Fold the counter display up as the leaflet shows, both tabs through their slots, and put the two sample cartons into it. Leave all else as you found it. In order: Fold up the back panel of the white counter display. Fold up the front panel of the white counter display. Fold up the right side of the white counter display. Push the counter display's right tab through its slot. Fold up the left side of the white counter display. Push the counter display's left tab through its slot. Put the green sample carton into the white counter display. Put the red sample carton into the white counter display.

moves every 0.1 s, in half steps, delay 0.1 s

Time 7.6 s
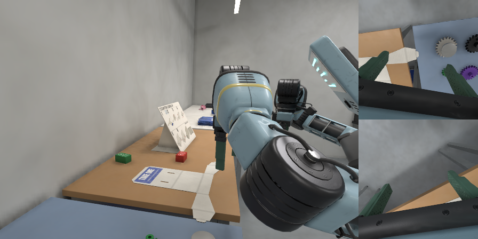C510 R600552447500600501447501415110e643534500 L531547384500600501447500415110e534528315

hold
R500496500 L500496500
R500486500e506482498 L502486499e501488502
R502474499e509468498 L502474499e504474499
R502464499e509460495 L502462499501500502500e506462498
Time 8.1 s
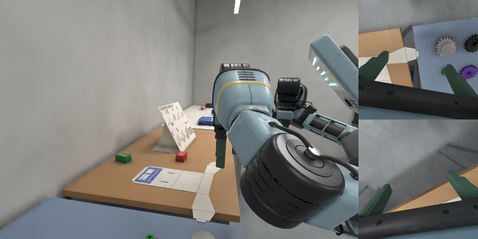C510 R600550447500600501447501416110e643532500 L531545384500600501447500415110e534527315

R500456500e506458495 L500454500e507456499
R500446500501500502500e505450493 L500446500e508450504
R500444500e505450493 L500446500e508450504
R500452500e506454495 L501452502e507454502
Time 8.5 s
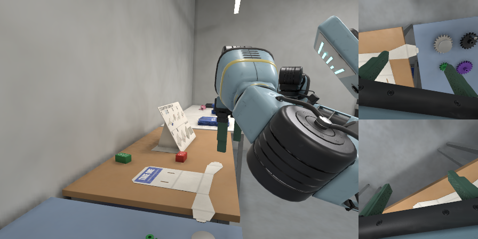C510 R600540446500600501447501415110e645522499 L531534384499600501447500415110e536517315

R500454500e506456495 L500454500e507454502
R500458500e506458495 L500458500e507458499
R500466500e505466496 L500466500e504464499
R500466500e506464498 L500464500e504464499
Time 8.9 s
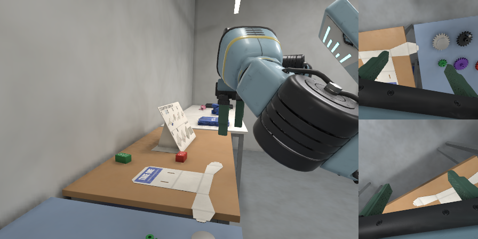C510 R600530446500600501447501415110e646512498 L532525384499600501447500415110e537507316

R500460500e505460496 L500460500e506460501
R500460500e505462496 L500462500e506462501
R500466500e505464496 L500466500e504464499
R500462500e505462496 L500462500e504460499
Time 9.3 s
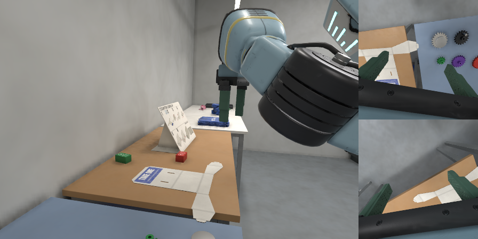C510 R600522446500600501447501415110e647504497 L532516384499600501447500415110e539499316

R500456500e506456495 L500456500e506456501
R500454500e506454495 L500454500e507456502
R500460500e506460495 L498460501e506458501
R498468501e508462497 L498468501e506462498
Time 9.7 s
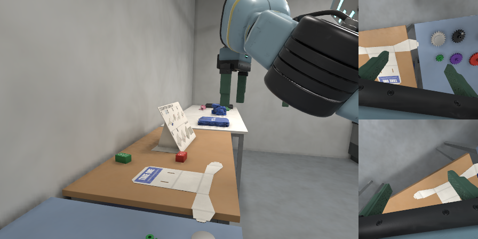C510 R600512446500600501447501416110e648495496 L532507384499600501447501415110e540490316

R498478501e509468498 L498478501e505468496
R498490501499500498500 L498492501499500498500e503484498
R498500501 L498502501
hold
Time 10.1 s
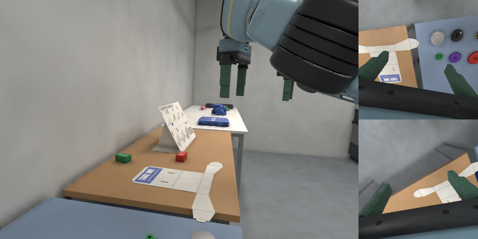C510 R600509447501600501447501415110e650489495 L531504384500600500447500415110e541483316

hold
hold
hold
B502499501
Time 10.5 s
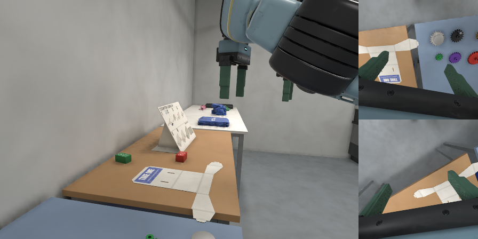C510 R600509447500600501447501415110e649490495 L531504384500600500447500415110e541484316

B509495505
B518489511
B528483517
B537478522
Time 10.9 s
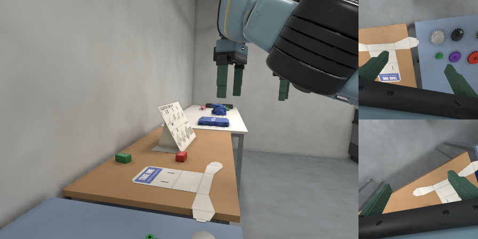C510 R595508450500600501449501414110e645489499 L529503386500600501449501414110e540484318

B544474526
B549471529
B554469532
B557467534
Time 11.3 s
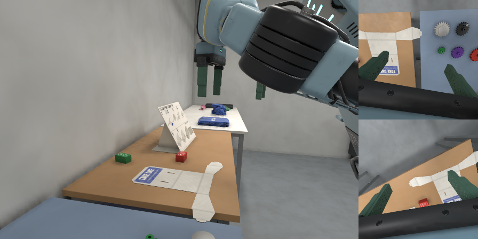C510 R578509464500600501456501410110e625489515 L516503395500600501456500410110e534484327

B557466534
B556467534
B554469532
B550471530
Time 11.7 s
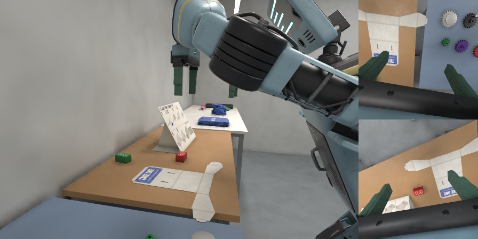C510 R554509481500600501465501406110e596489536 L500504405500600500465500406110e524484339

B544474526
B537479522
B528484517
B519488512
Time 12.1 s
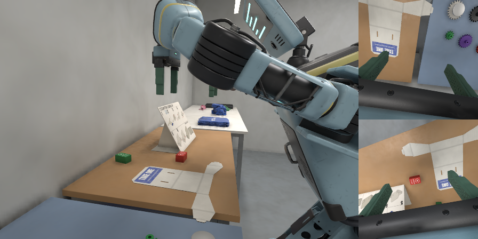C510 R535509490500600500472501404110e572489549 L487504411500600500472500404110e516484347

B509494506
hold
hold
hold
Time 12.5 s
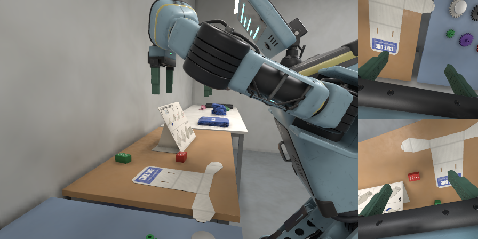C510 R532509492500600501474501404110e565489553 L485504412500600500474500403110e514484349

hold
hold
hold
hold
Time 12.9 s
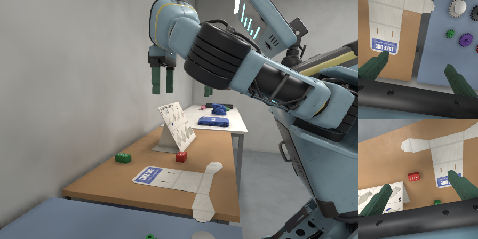C510 R532509492500600501474501404110e565489552 L485504412500600500474500403110e514484349

R498506494501500502472 L498508504500496500500
R486544473502500506500e502488496 L488546527500474500500e499492508
R473584450503500513460e500476490 L476588550499452498500e499482521
R469600441504500518461e484494480 L469608560499440498500e488500537
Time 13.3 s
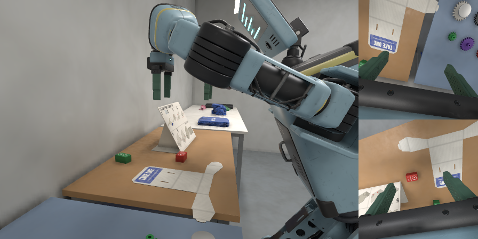C510 R530515488497600502473501404086e565489552 L483510416500600500487500401110e514483350

R469604438504498518460e465522469 L468610563497438500496e480526546
R468604436502498516468e458536462 L468610563498438501500e475540553
R468602436502500516470 L468612563500438500494e476542557
R471598437502500516500 L469610565500438500500
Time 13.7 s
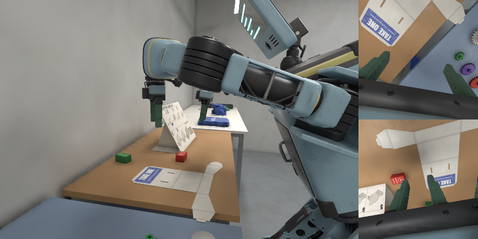C510 R523537474485599505474501404029e559491546 L476534429501600499532498405104e510487360

R472598438502498516494 L471610563498440501500
R470596439504498518500 L469610565498440501500
R470596439504500518500 L469610565500440500496
R471596441502500516500 L470606562500440500500
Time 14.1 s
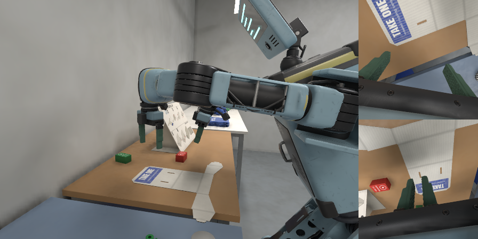C510 R516559461474596508474501403015e550501535 L470557443503600498570497429100e507497375

R473594443502500516500 L471604561500442500500
R472590445502500516500 L473598557498446501500
R474584447504498515500 L475590553498450501500
R483556462503498510500 L484562538500466500500
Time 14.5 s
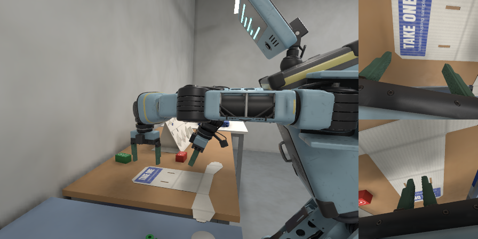C510 R510578449464593510474501404015e544512521 L464579455504600498593496464100e508511394

R492522483499500506500 L495528517501486502500
hold
hold
R499522498 L494522499500500500500
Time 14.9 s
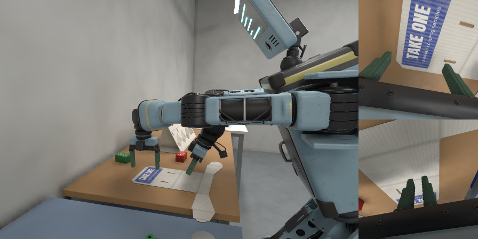C510 R508583446460591511474500403015e542516515 L462584458504600499596496474100e511516402

R496542498 L492542499
R496550498 L492554499
R498544497 L492548499
R499534498 L496536498498498501500
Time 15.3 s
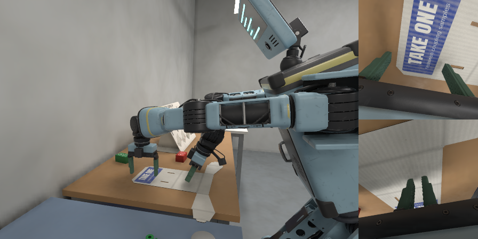C510 R508592446460591511474500403015e542520514 L461593458504600499596496474100e513521406

R500522500 L497520500500498503500
R500510500 L498510501
hold
L500508500
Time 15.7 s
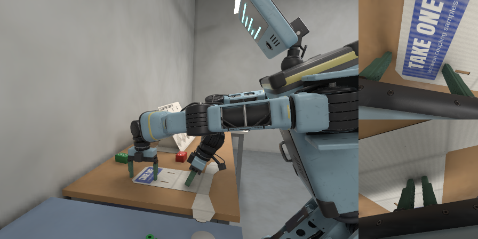C510 R508595445459591511474500404015e543523513 L460596458502600499597498475099e514524408

hold
hold
R500506500 L509506498
L516504495
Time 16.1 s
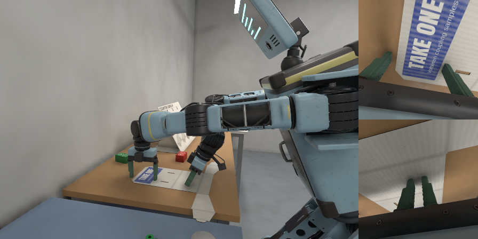C510 R508595445459591511474500404015e543523513 L460596458502600499597498475100e514524408

L521504494
L521502494
L515496496
L510486497
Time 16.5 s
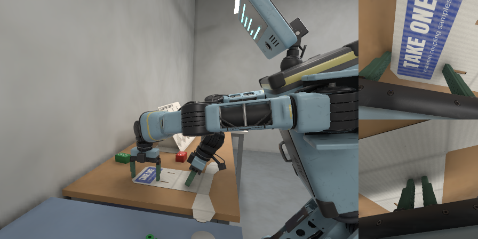C510 R508595445460591511474500403015e543523513 L463596457501600499597499475101e511523401

L510474500
L512462499
R497504502500502500500 L516450498
L520440497
